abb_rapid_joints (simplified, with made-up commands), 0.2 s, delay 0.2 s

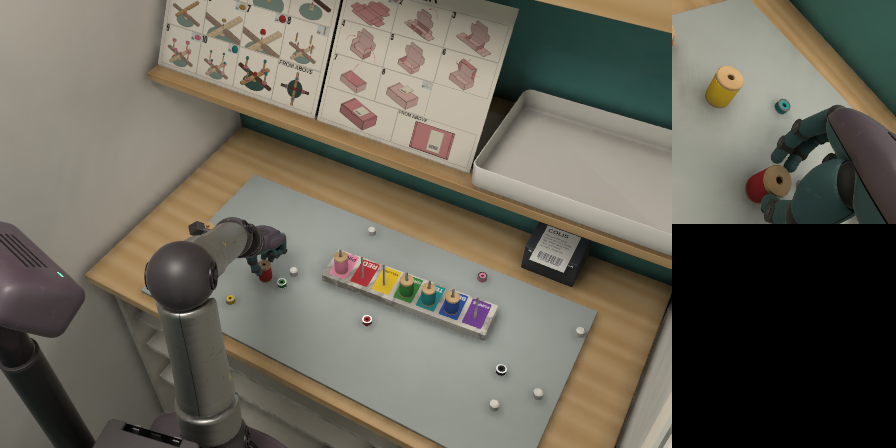R joints -19 14 -3 115 -34 19 47, 518 108 59, 0 0 -100, 100 -5 0, 29, tips 15 25 124, 24 68 125, 6 68 125, -10 40 66, -21 39 60. Torso joints 589. Base. Camera -416 -421 1277, 65 24 -72, 31 -95 -4
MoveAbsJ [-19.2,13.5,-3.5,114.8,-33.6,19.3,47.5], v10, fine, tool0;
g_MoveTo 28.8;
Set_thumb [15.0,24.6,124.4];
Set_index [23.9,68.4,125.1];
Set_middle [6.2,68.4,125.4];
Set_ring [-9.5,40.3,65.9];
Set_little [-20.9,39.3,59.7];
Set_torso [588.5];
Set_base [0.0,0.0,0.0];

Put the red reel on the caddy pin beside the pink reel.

MoveAbsJ [-19.8,14.2,-4.3,115.3,-34.9,18.2,48.9], v20, fine, tool0;
g_MoveTo 10.5;
Set_thumb [15.5,33.1,122.7];
Set_index [23.0,64.0,124.8];
Set_middle [6.2,63.2,124.3];
Set_ring [-9.5,40.3,63.9];
Set_little [-20.9,39.3,57.8];
Set_base [0.1,0.2,0.0];
